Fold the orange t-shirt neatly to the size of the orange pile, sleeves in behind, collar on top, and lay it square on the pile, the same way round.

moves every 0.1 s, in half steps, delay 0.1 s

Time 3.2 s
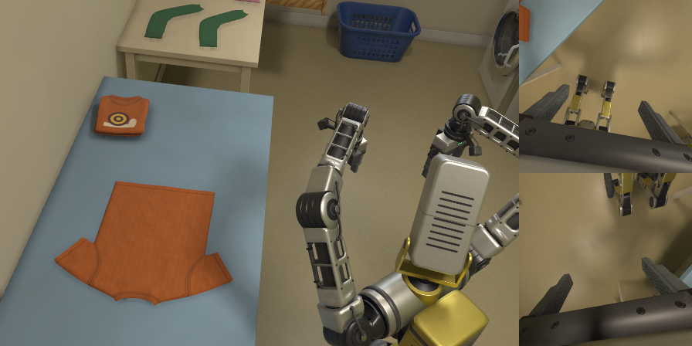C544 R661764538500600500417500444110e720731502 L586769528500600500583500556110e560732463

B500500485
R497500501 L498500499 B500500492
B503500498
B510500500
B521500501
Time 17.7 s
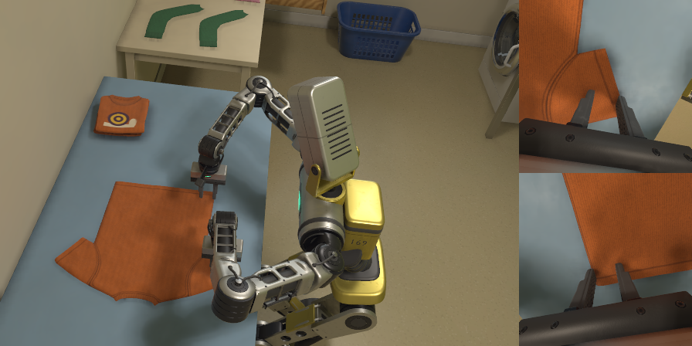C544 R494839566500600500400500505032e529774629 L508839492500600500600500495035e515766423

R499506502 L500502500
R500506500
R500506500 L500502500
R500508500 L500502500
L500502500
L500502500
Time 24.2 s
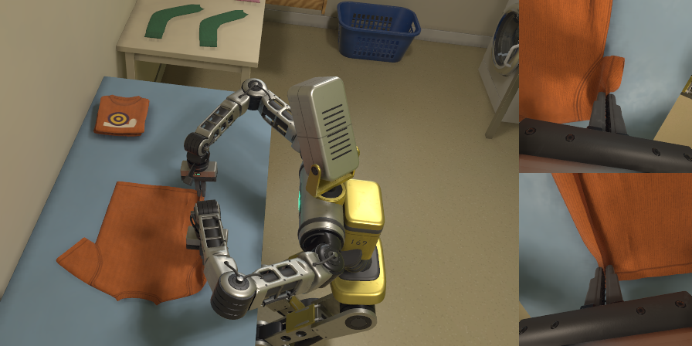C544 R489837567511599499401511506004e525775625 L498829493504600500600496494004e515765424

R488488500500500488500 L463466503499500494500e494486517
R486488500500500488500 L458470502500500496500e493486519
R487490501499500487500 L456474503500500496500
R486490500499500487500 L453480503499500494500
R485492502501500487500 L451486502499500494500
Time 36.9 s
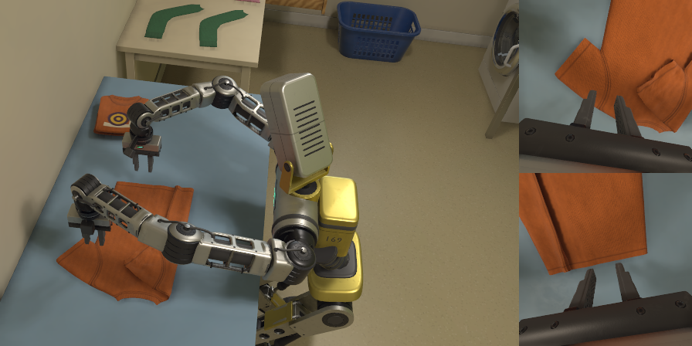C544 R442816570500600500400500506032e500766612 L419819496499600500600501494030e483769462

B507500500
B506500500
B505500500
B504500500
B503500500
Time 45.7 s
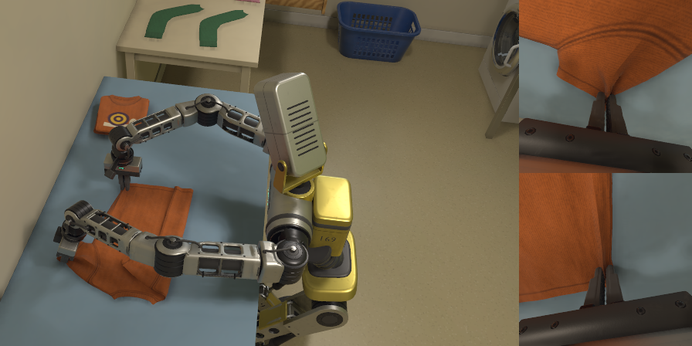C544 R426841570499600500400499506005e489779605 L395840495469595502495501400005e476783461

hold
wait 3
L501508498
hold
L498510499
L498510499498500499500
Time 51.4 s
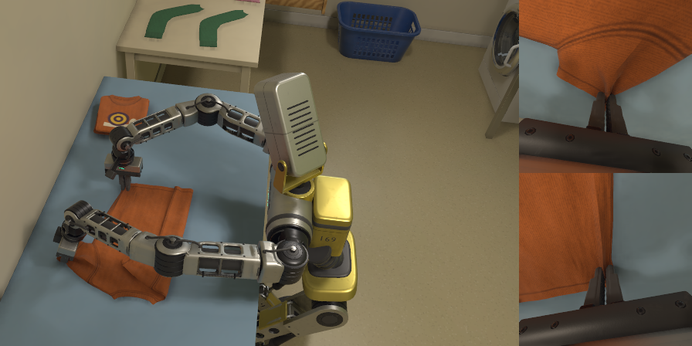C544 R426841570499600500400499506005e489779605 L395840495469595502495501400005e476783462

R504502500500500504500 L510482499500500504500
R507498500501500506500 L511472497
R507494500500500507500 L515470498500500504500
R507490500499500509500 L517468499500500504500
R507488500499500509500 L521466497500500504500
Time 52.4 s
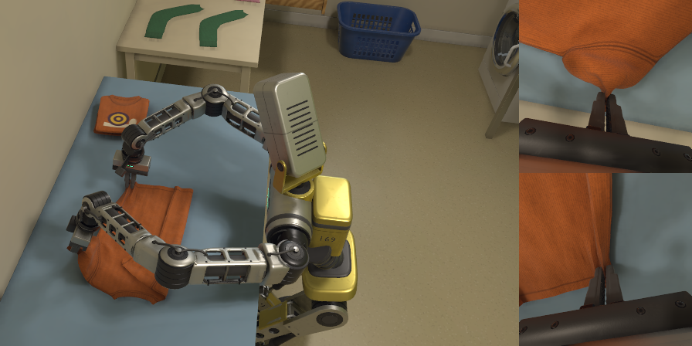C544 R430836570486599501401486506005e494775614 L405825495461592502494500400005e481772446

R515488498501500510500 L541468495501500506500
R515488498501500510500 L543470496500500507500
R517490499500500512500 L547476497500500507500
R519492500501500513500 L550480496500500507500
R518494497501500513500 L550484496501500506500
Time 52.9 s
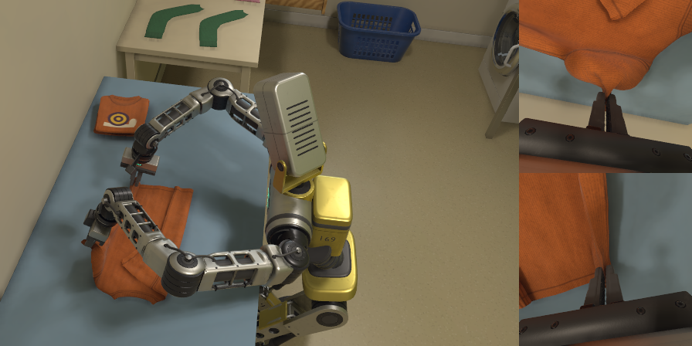C544 R434833570476597501403476506005e498772620 L417816493455589503494500400005e487765436

R517494499500500512500 L547488497500500504500
R510498499 L530494498e514486485
L510500499499500502500
L500502500
hold
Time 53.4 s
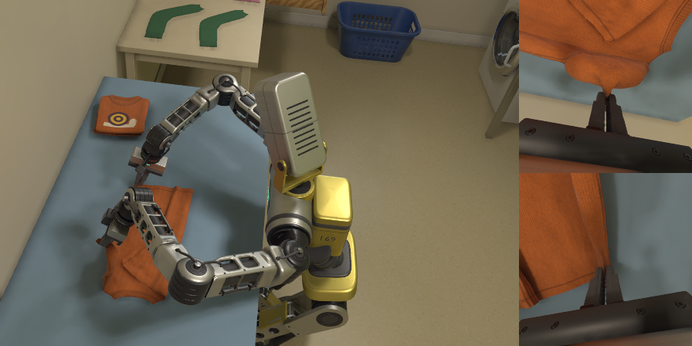C544 R437832570468595501405468506005e501771623 L426814493451587503494500400005e491762430

R502500501
hold
R500500500
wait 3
R507494500503500507500 L523496498501500503500
R517490499503500514500 L544494497503500507500
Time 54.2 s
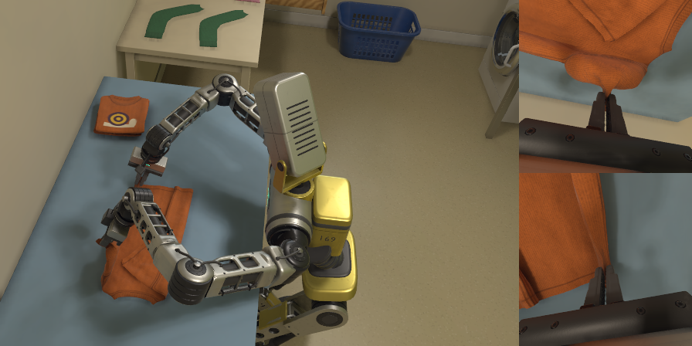C544 R437832570468595501405468506005e501771623 L426814493452587503494499400005e491762430

R520492498502500515500 L553498495503498507500
R517500499500500512500 L550508496501498506500
R517504499500500512500 L547518497500500507500
R518504497500500512500 L547522497500500507500
R515506498500500512500 L544524497500500504500
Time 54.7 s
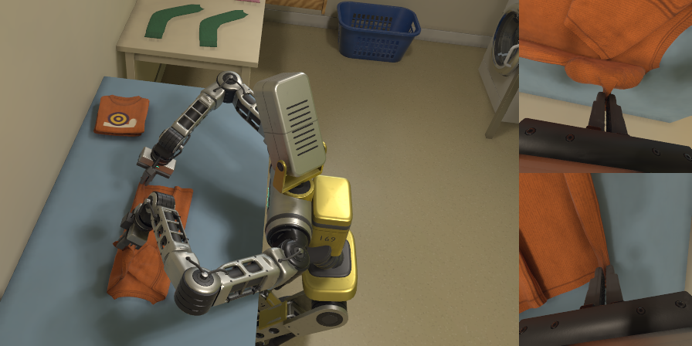C544 R442831569457590503410457505005e505771627 L439815492446584504494501400005e496762423

R514508500501500510500e509496508 L540528497500500504500
R513508499501500510500 L535530496500500507500
R511506497501500510500 L533532497
R510510499501500510500 L530532498500500504500e500506496
R509510501501500510500 L527532498500500504500
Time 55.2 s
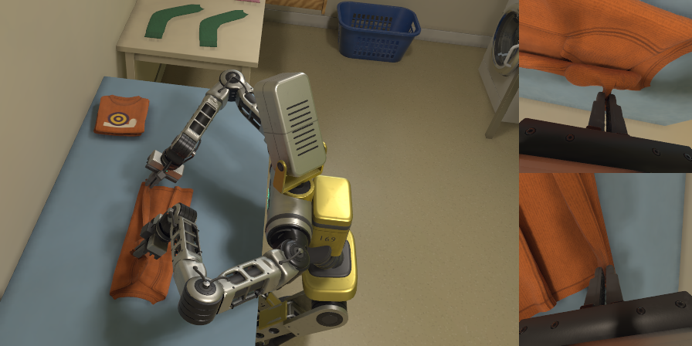C544 R446833569448585503415448505005e507771629 L449822491441581504494501400005e497765420

R508510498499500509500 L523530498500500504500
R508510498500500507500 L518532497500500504500
R507508500500500507500 L515528498
R504506500500500507500 L514526500501500503500
R502506501501502506500 L512522500500500504500
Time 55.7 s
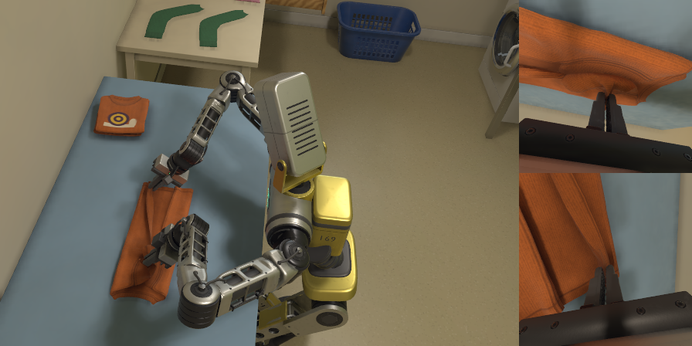C544 R448835568441581503419441504005e508773631 L455831490438578504494500400005e496768419

R503506499502500504500 L510518499
R503504499501500503500 L506510499
L502504501502500501500
L500502500
hold
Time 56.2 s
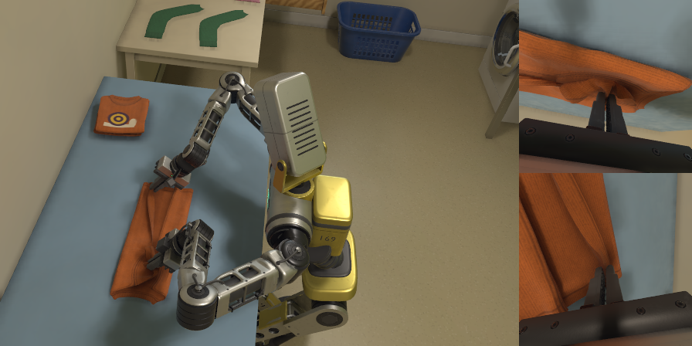C544 R449836569438579504421438505005e508774631 L457834490436577504494500400005e495771419

hold
hold
R497498501 L494490501
R496494500 L487482501
R494492501 L486478500
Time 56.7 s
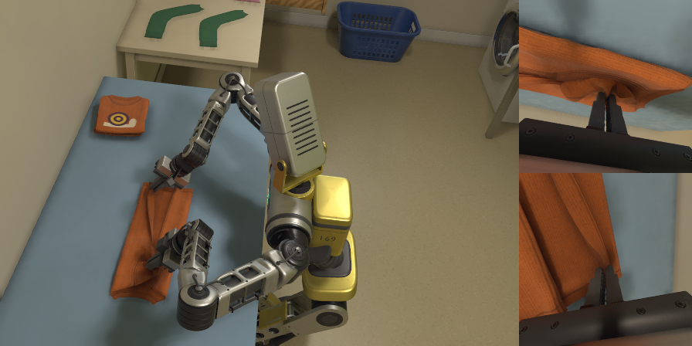C544 R448836569438579504421438505005e508774631 L456833490436577504494501400005e496771419

R494494501 L486478500
R496494500498500499500 L486478500497502501500
R494494498 L486480500
R493494500 L483482501
R490496501 L477486502
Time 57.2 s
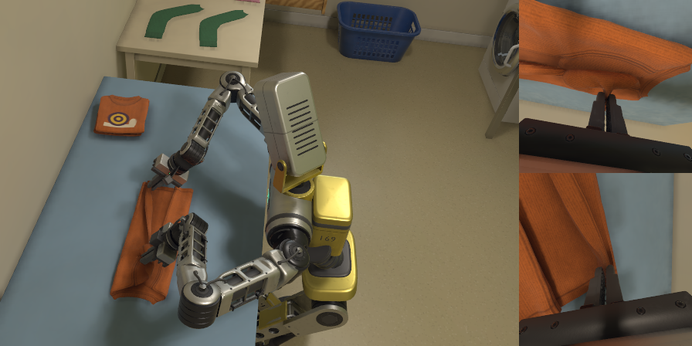C544 R447834569439579504421439505005e508773631 L453828490436577504493499400005e497768419

R490498501 L475488503
R490498501 L476490501
R493498500 L476490501
R493498500 L478492501
R494500501 L488504500
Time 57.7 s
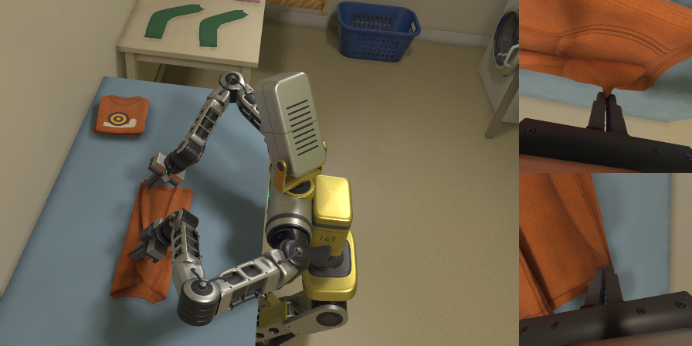C544 R444834569439579504421439505005e507773630 L446825491436577504493499400005e496767420

R498504499 L500516500e498500503
R501508498 L504524500
R502508501 L504522500
R502506501 L506520499
R503504499 L507518500
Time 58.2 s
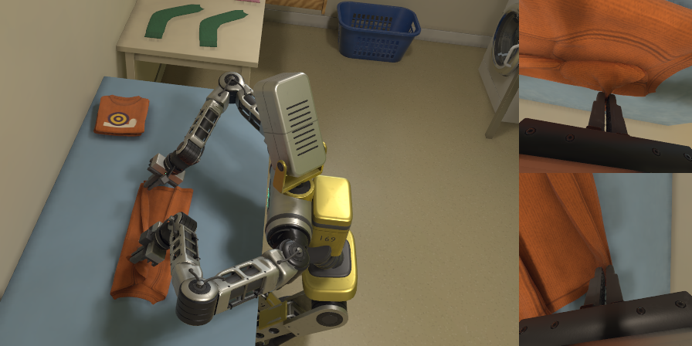C544 R444835569439579504421439505005e507774630 L446829491436577504493499400005e495768421

R504504500 L507518500
R504506500 L507518500
R503506499 L508516498
R503504499 L508514498
L506510499
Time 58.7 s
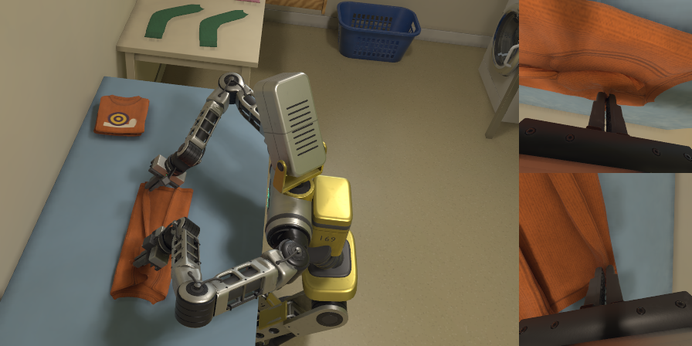C544 R445836569439579504421439505005e507774630 L448834491436577504493499400005e494770421

hold
hold
hold
R497498501 L492482502
R496496500 L483466501
R496494500 L481460500502498501500
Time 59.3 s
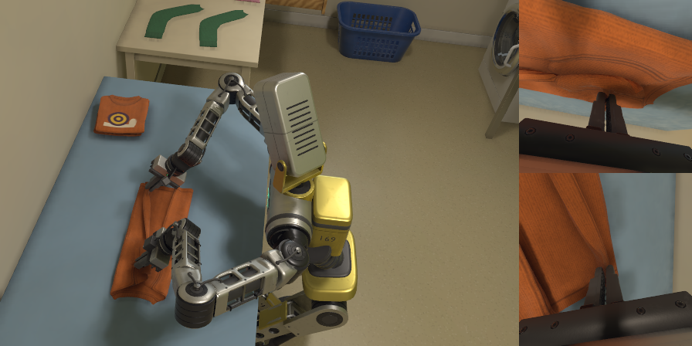C544 R445836569439579504421439505005e507774630 L448833491436577504494499400005e494770421

R496492500 L481460500
R494492501 L482460503
R494494501 L480460502
R496496500 L476466501
R494494498 L468470501
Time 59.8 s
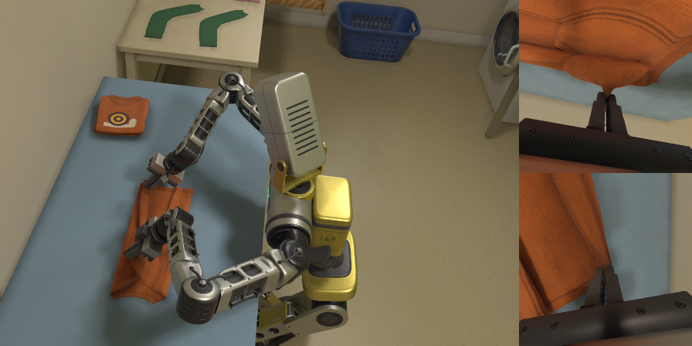C544 R443834569439579504421439505005e507774630 L443822491436576504494500400005e496766421

R493494500 L465472504
R492494502 L465470504
R492494502 L466472505e497484512
R491494499 L466474505
R491494499 L466484502
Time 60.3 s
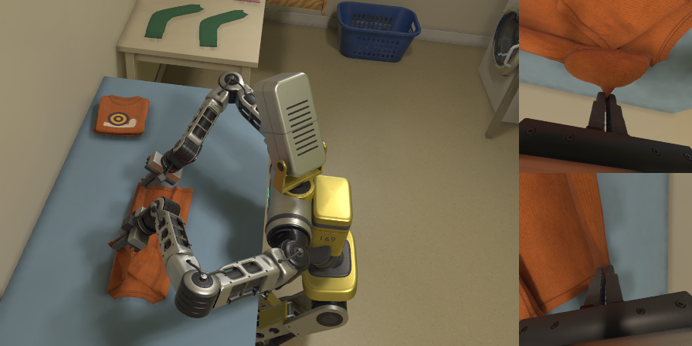C544 R442833569439579504421439505005e507773630 L434814492436577504494500400005e495763423

R491496499 L466496502
R490496501 L467502503
R490496501e498494496 L469502504
R492496502e499492497 L467500503
R493498500 L470500502
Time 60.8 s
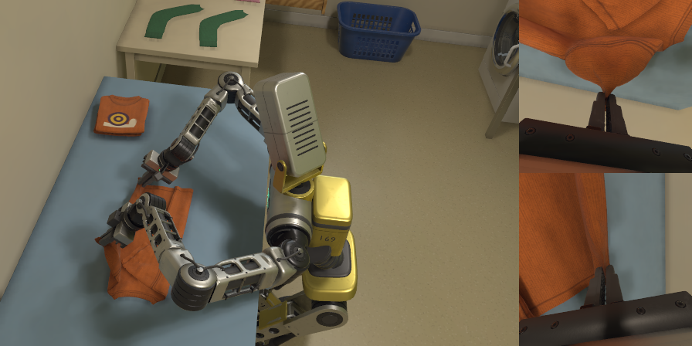C544 R439832569439579504421439505005e506772629 L424813493436576504494500400005e493763427

R496500500 L482502503
hold
hold
hold
hold
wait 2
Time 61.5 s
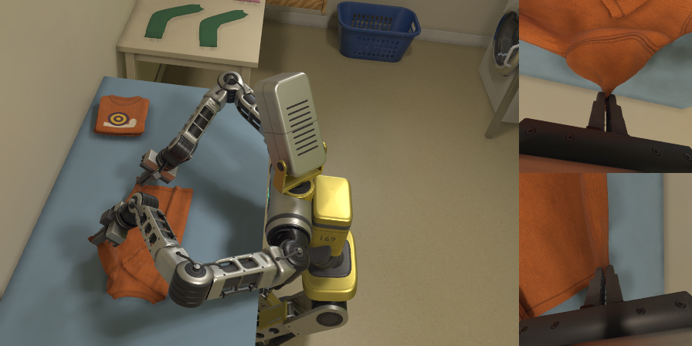C544 R438831569439579504421439505005e506772628 L420813493436576504494500400005e491763429

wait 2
R494500501502498501500 L487506499
R489502503 L474510500
R487504501 L470514502
R487502501 L469514504
R487502501499500502500 L470512502
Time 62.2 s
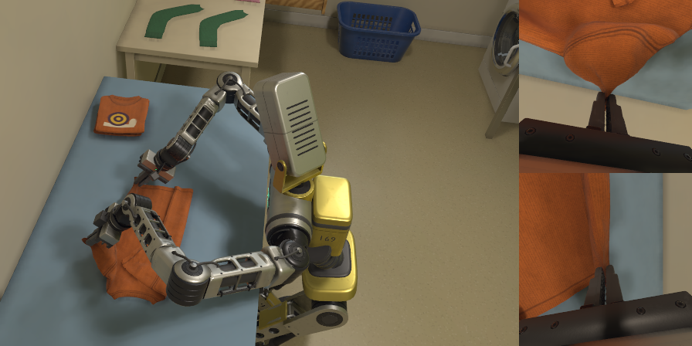C544 R436832569439579504421438504005e505772628 L415815494436576504494500400005e489765431

R487502501500500500500 L470514502
R489502503500500496500 L472520503499500494500
R489504503499500490500 L473526502499500490500
R489504503499500487500 L476528501500500488500
R490504501499500487500 L476528501500500488500
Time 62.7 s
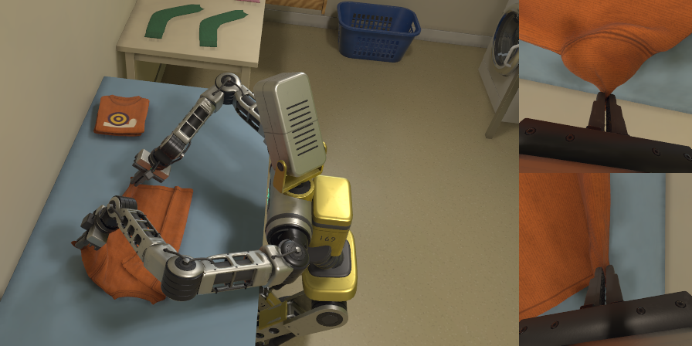C544 R433833570442582503418442504005e504772627 L407821494440580503494500400005e486768436

R491504499500500488500 L475528503499500487500
R490504501499500490500 L475526503500500488500
R494502501500500493500 L485518502500500493500
Le497498508
hold
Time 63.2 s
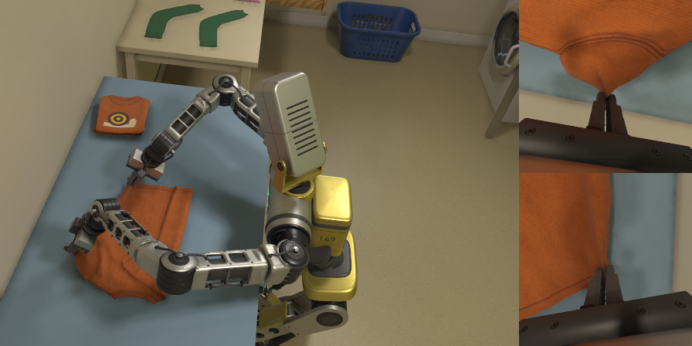C544 R431834570450587503414450504005e502772624 L402827495447585503494500400005e482772442

hold
hold
hold
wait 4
R503500499499500502500 L513490499
R507498500500500504500 L525480497501500503500
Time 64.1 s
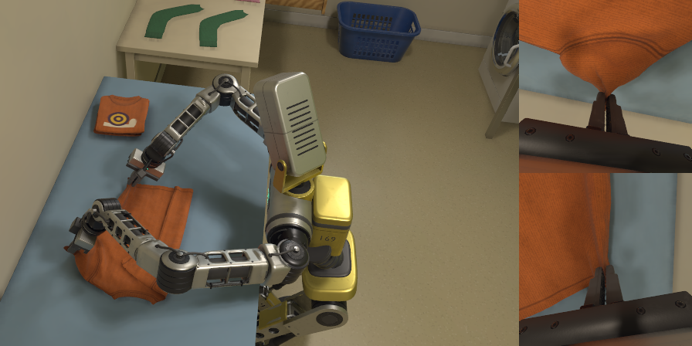C544 R431834570450586503414450504005e502772624 L402826495447585503494500400005e482772443

R510496499501500506500 L531476496500500504500
R507496500500502504500 L532478499500500504500
R507498500500502504500 L530478498
R507496500500500504500 L530476498501500503500
R510496499500500504500 L533482497501502503500
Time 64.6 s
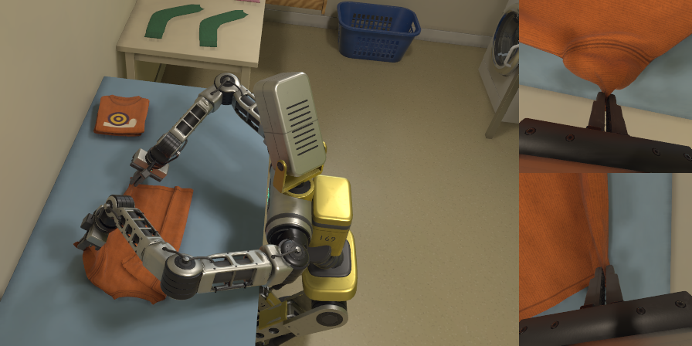C544 R433833570446584503416446505005e503772626 L410820494444583503494500400005e485768437

R510498499500500504500 L533486497500500504500
R510498499501500506500 L533486497500500504500e516484482
R510498499 L534486498501500503500e516484482
R511498497500500504500 L534486498501500503500e516486482
R508498498500500504500 L533488497500500504500
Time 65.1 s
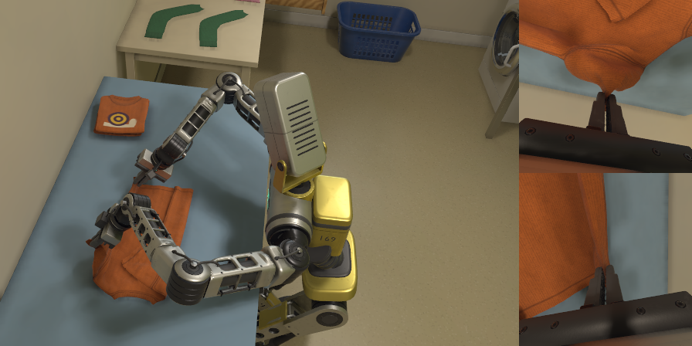C544 R436832570443582503418442505005e505772627 L420816493441581504494500400005e489764431

R510502499501500503500 L532496499500500504500
R510502499501500503500 L530504498500500504500
R510502499500500504500 L530510498500500504500
R510502499 L530510498502500504500
R510502499501500503500e503494502 L531508496502500504500
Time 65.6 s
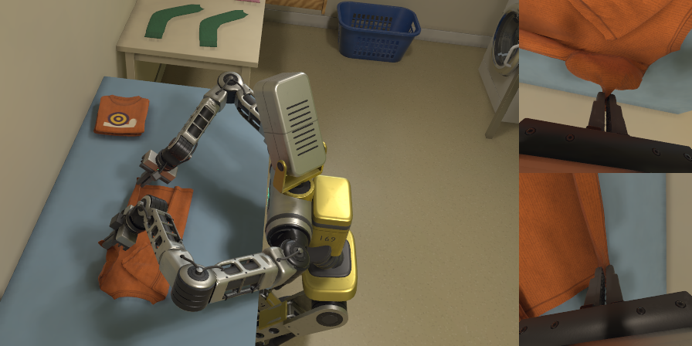C544 R438832569439580503421439505005e506773629 L428816493437578504494500400005e493763426

R510504499501500503500 L530508498500500504500
R510504499501500503500 L527514498
R509506501501500503500 L524520499499500502500
R507506500501500503500 L523524498501500503500
R508506498501500503500 L523524498501500503500
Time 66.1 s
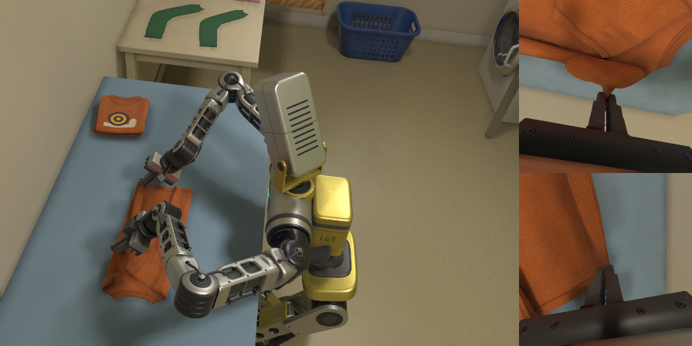C544 R441833569437578504422437505005e507772630 L436820492435576504494500400005e495764423

R508506498501500503500 L524524496501500503500
R507504500500500504500 L523522498501500503500
R507504500 L520522498
R506504499501500503500 L514522500499500502500
R506506499 L513522499
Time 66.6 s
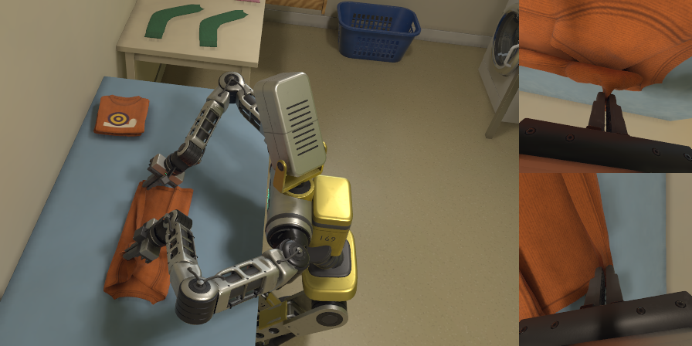C544 R443835569435576504424435505005e507774630 L441826491433574504494500400005e495767421

R506506499501500503500 L513522499
R506504499 L513522499
R504504500499500502500 L510522499502500501500
R504504500 L510522499501500503500
R504506500501500503500 L513520499
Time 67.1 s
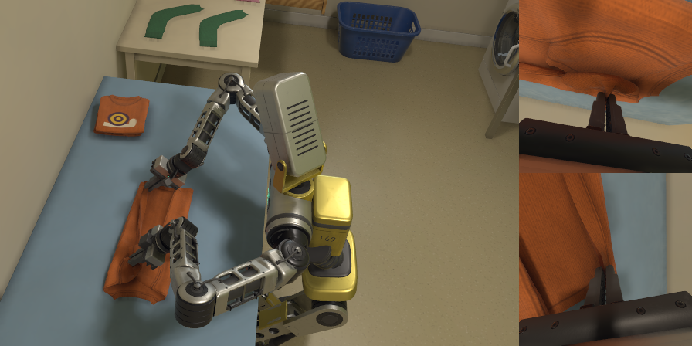C544 R444836569434575504425434505005e507775631 L444832491432573505494501400005e494770421

L507512500
L503504499
hold
hold
R504500500 L503500499
R507500500 L506500499
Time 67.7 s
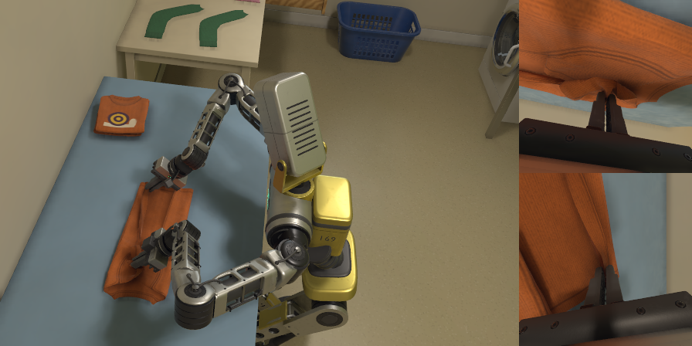C544 R445837569433574504426433505005e507775631 L446834491432573504494500400005e494772421

R507500500 L507500500
R506498499501500498506 L507500500500500500507e501492503
R507496500499500497500 L504500500
R507492500499500497511 L502500501500500500514
R506492499500500496500 L500500500
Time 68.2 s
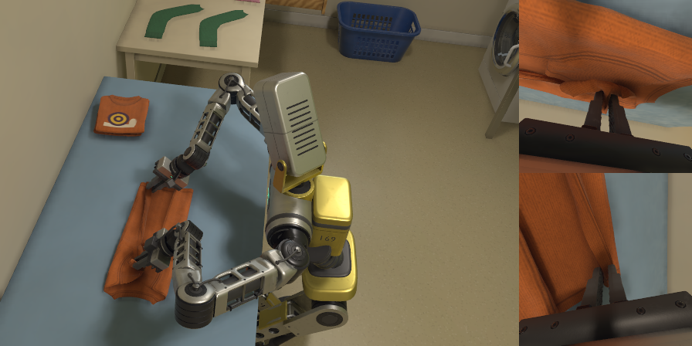C544 R447836569434575504425434505011e508775631 L447834491432573504494500400012e494771421

R506492499499500494510 L500500500500500500511
R506492499499500494500 L500498500
R507492500500500493500 L500498500499500497500
R513492499500500488500 L500492500499500490500
R520492498498500480500 L500486500499500483500
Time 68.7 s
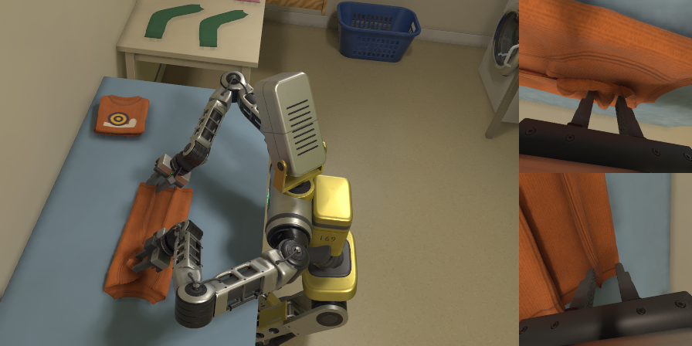C544 R448834569438578504422437505032e509773631 L448834491432574504494500400034e494771421

R523494501499500476500 L500482500498500480500
R523494501499500476500 L500484500498500480500
R523494498499500476500 L500484500498500480500
R523494498499500476500e500484496 L500482500498500480500
R524494499499500476500 L500484500499500478500
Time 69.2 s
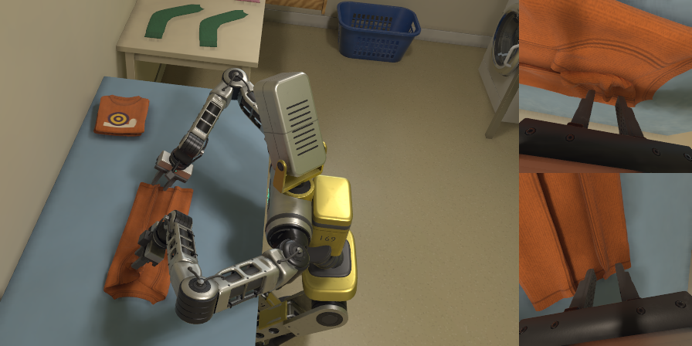C544 R454832568455589503411455506032e509770631 L448830491446584503494500400034e495767421

R522492499499498476500 L497484501499500478500
R518486497501488479500 L492488502499500478500
R515476495503478483503 L484492507499500478500
R513472494503472483500 L481496507498500477500
R511472493503472483500 L480496506498500477497
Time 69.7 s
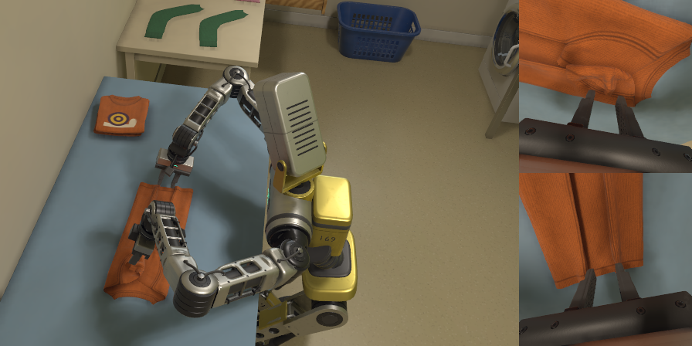C544 R460829567474597500404474497032e509767630 L446826491464593503494500400034e494765424

R511474493503472483500 L480494506499500478500
R513474494503472483500 L481494507498500477500
R513474494503474483500 L480496509498500477500
R511472493503474483500 L480494509499500478500
R511472493505472484500 L480496506499500478500
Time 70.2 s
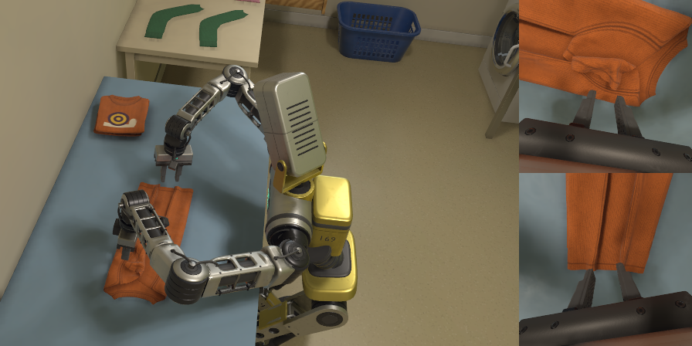C544 R463821566490599498405490471035e508765628 L440825494486599501494500400031e488765433

R512474496504474486500 L482496505499500478500e482500540
R507484497501484491500 L490496505499500487500e489496529
hold
L498500499500500500500
hold
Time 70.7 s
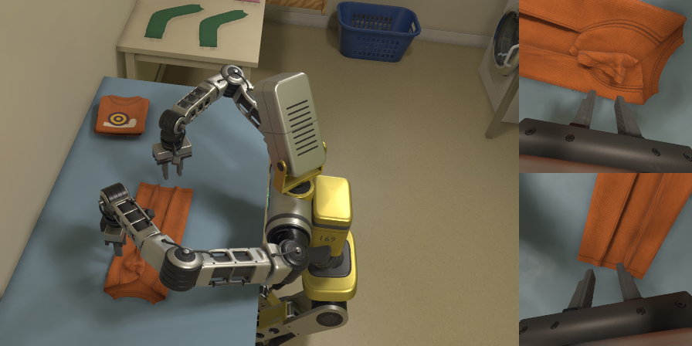C544 R466816565500600499411500455035e506763625 L437823495500600500494500400031e484766441

hold
L501514498500500500488
L500528496500498500478
L502536494
L500534496499500502500
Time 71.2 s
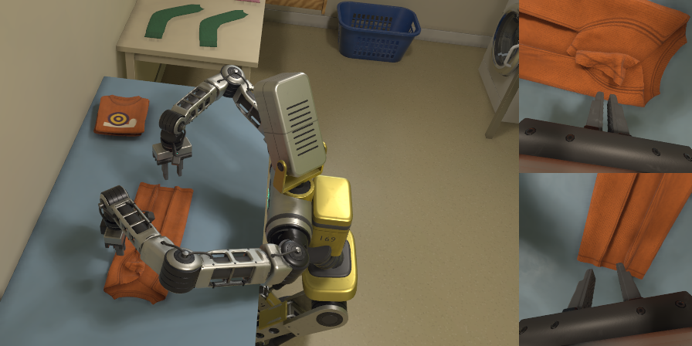C544 R465816565500600499411500455035e506763625 L437827494500600500494500400008e484767440

L501530498
L503526499
L501524498
L503522499500500500503
L512514500500500500503
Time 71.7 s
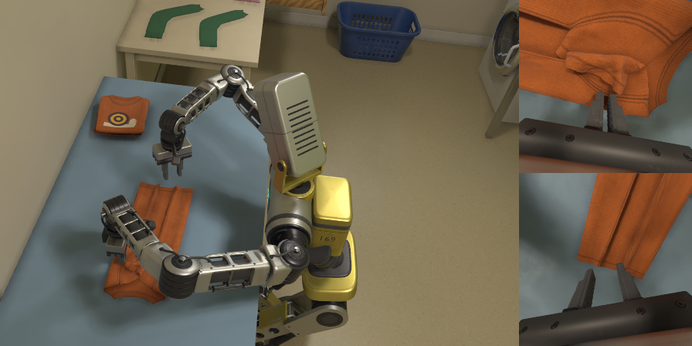C544 R466816565500600499411500455035e506763625 L437835494499600500494500400008e483771439

L522504499500500500497
L527500498e509490486
L527500498
L527500498
L527500498
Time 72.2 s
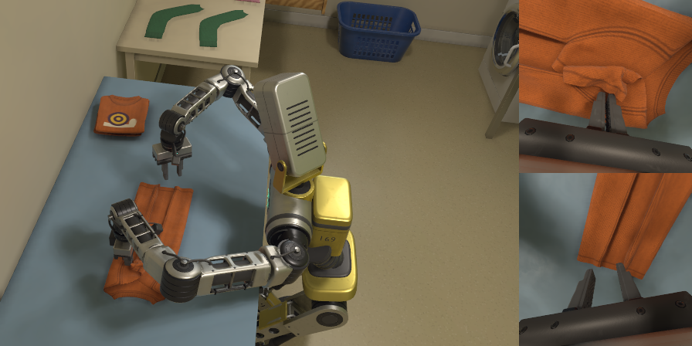C544 R466816565500600499411500455035e506763625 L443836493499600500494500400004e485770436

L529498499
L529498499
L527500498
L527500498
L527500498
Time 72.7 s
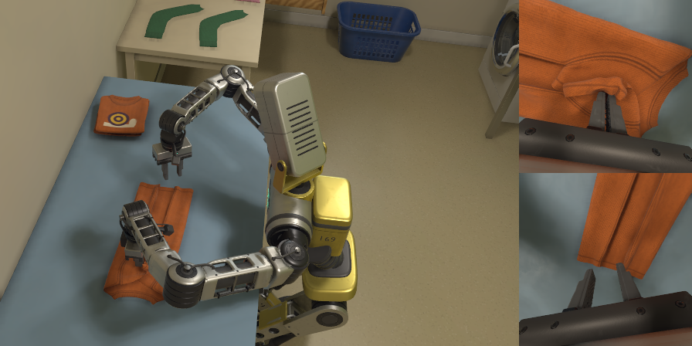C544 R465816565500600499411500455035e506763625 L450836493499600500494500400004e487770432

L527500498
L527500498e507492493
L527500498e507490493
L527500498
L527500498
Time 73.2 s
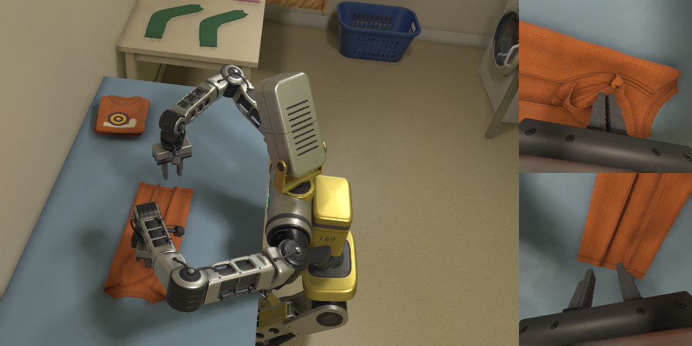C544 R465816565500600499411500455035e506763625 L458836493499600500494500400004e489768429

L529498499
L529494499
L527492498
L525490497500500500506
L514480497
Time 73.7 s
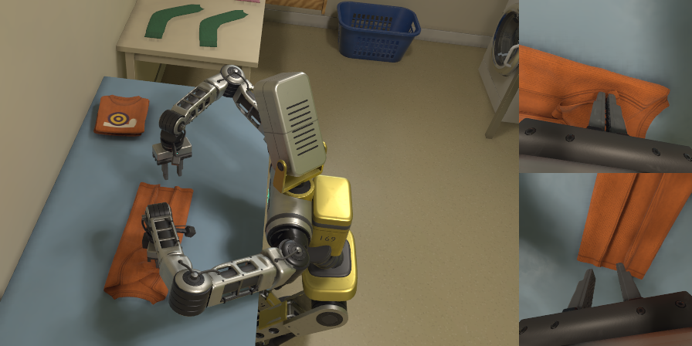C544 R465816565500600499411500455035e506763625 L465835492499600500494500400004e491768426

L499472497501500498505
L492468497
L492466495498500499505
L493466496e506480502
L492468497
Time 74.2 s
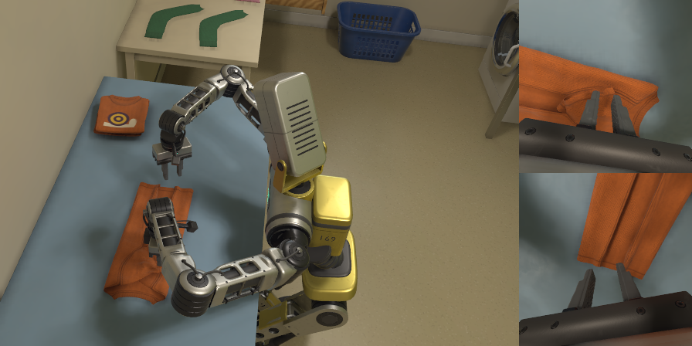C544 R465816565500600499411500455035e506763625 L466828491500600500494500400020e493765425

L496480500
L498494499
hold
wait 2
B499500503
B497500509
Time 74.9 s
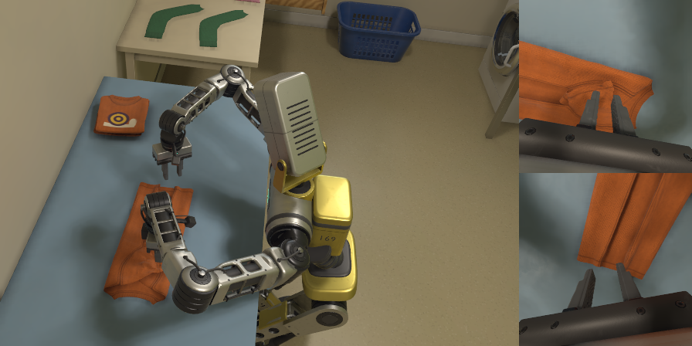C544 R465816565500600499411500455035e506763625 L465824491500600499494499400020e494763425

B494500517
B492500523
R501500498 B490500529
B488499536
L501500498 B486499542
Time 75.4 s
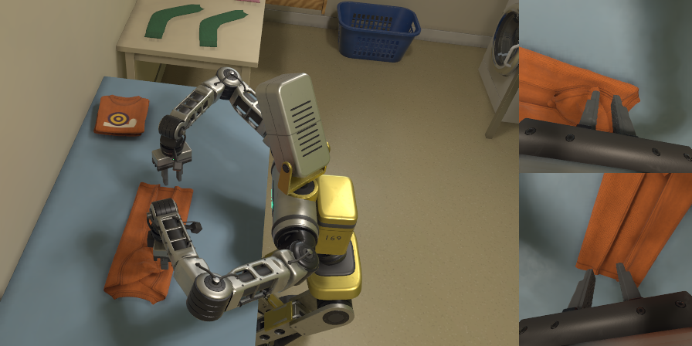C544 R466816557500600499414500449035e502763620 L470824484500600499501499400020e504763420

B484499548
B482500553
B480499558
R501498498 B479499563
B477498567
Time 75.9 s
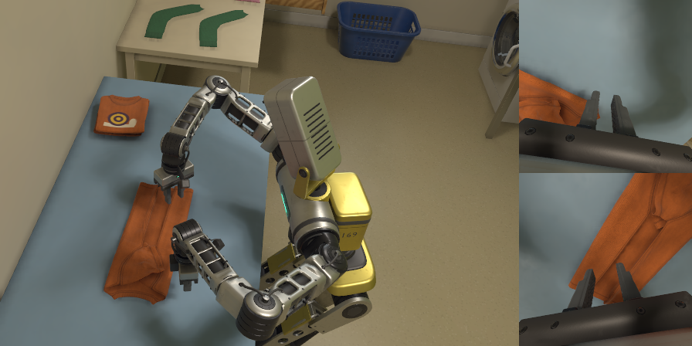C544 R470816538500600500425500434035e494763606 L488824466500600500520500402020e533763410

B476498571
R500500500 B475498575
B474499578
L501500498500498500500 B473498580
B472498582
